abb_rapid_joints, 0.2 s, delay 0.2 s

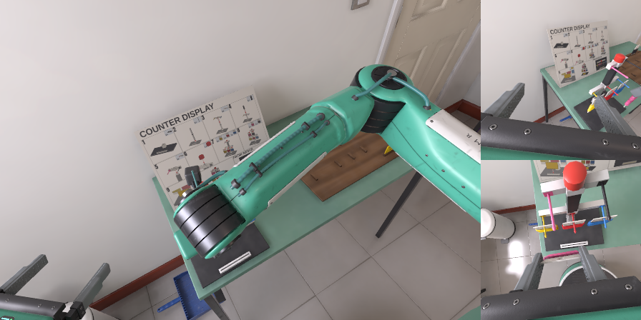R joints 102 -4 -87 102 79 -94 100, 456 171 1034, 40 4 -92, 10 -99 0, 55. L joints 7 46 38 132 -97 83 -12, 479 410 1100, 79 -46 -40, -53 -84 -9, 110. Torso joints 577. Base. Camera 196 164 1515, 64 -21 -74, -42 -90 -11
T_ROB_R: MoveAbsJ [102.5,-4.1,-86.7,102.3,79.1,-93.9,100.1], vmax, fine, tool0;
T_ROB_R: g_MoveTo 55.2;
T_ROB_L: MoveAbsJ [7.0,46.4,37.5,131.7,-97.2,82.9,-11.9], vmax, fine, tool0;
T_ROB_L: g_MoveTo 110.0;
Set_torso [576.8];
Set_base [0.0,0.0,0.0];

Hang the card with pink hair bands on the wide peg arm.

T_ROB_R: MoveAbsJ [101.7,-4.2,-87.2,98.1,77.9,-92.5,96.0], vmax, fine, tool0;
T_ROB_R: g_MoveTo 47.5;
T_ROB_L: MoveAbsJ [6.9,46.4,37.7,131.7,-97.1,82.9,-11.9], vmax, fine, tool0;
Set_base [-0.2,0.0,0.0];
